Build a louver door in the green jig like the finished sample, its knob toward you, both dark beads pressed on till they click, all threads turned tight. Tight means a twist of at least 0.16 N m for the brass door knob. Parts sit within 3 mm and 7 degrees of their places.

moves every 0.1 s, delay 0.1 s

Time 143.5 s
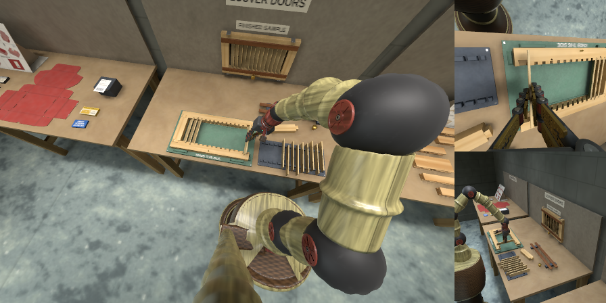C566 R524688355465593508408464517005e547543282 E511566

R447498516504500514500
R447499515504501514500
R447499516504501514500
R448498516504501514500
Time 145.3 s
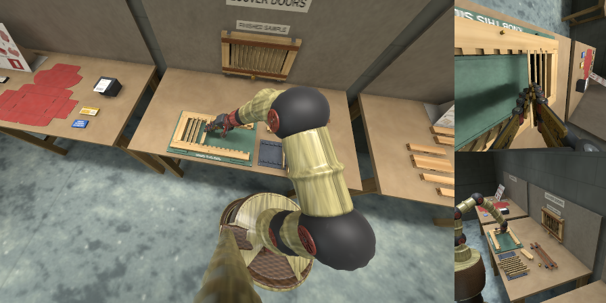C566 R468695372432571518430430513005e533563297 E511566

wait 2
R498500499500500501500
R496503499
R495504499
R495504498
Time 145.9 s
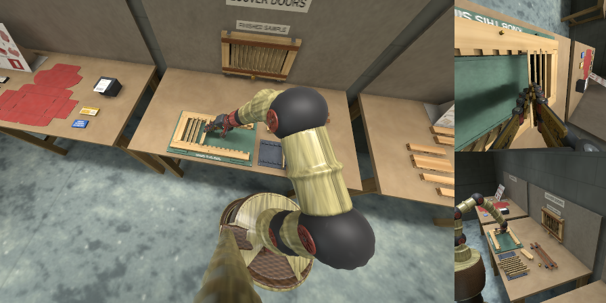C566 R467696372431571517431429513005e532564298 E511566

R495503498
R495504499
R493506501499499500500
R491509502498498501500
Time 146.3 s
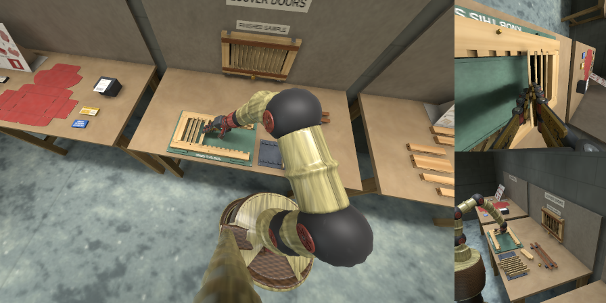C566 R465698372431571517431429513005e531566299 E511566

R491509503498497501500
R492507502498498501500
R495504500499499500500
R498501499
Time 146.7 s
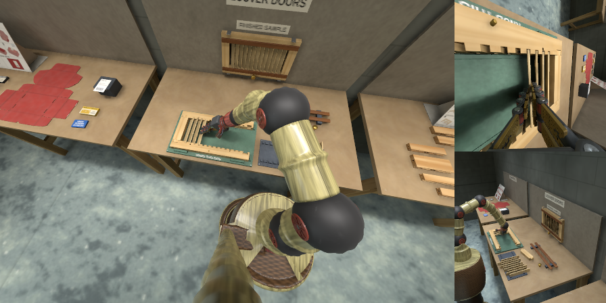C566 R461703373430571512431429513005e528570304 E511566

R500499499
hold
hold
R500498499500500500510
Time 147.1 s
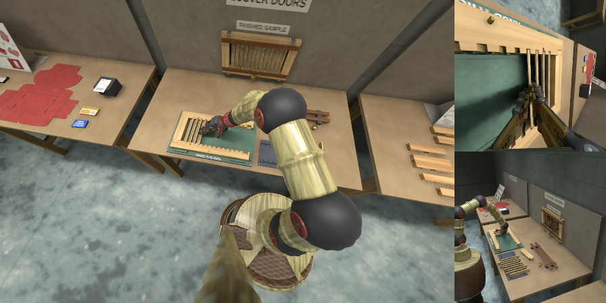C566 R460704373430571512431429513005e528570305 E511566

R500498499500500500507
hold
hold
hold
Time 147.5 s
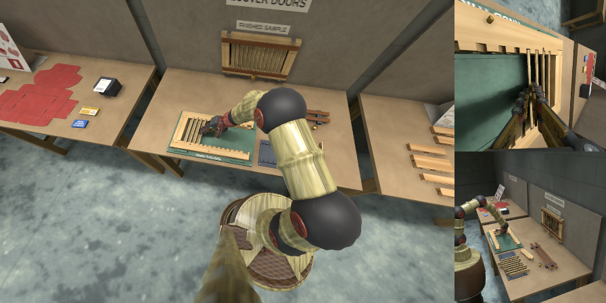C566 R460704373430571512430429513009e527570305 E511566

hold
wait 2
R504496498
R507492497
R515485496
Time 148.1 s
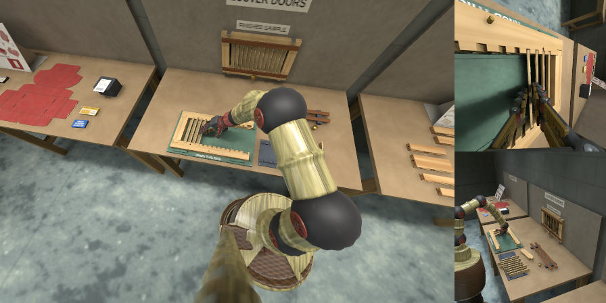C566 R460703373430571512430429513013e528570305 E511566

R525479494
R537478490500500497500
R545482487499499493503
R550488485498499491500
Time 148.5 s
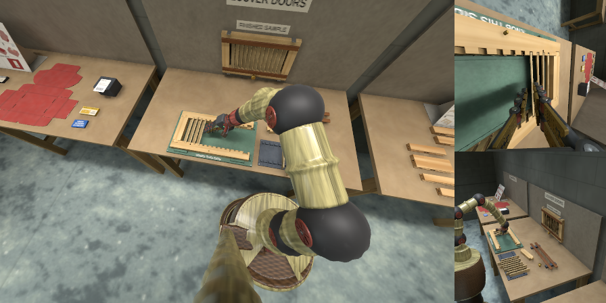C566 R471696371432572512429430514013e534563299 E511566

R552494484497500490500
R552496484497500489500
R553496484498500488500
R553495484498499488500
